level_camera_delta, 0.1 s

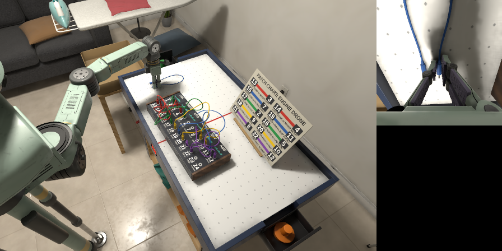R -174 881 998, 0 100 0, 39 0 -92, 11. Base. Camera 1660, 0 78 63, 100 0 0

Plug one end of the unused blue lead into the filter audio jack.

R500494500500500500497 B500500500
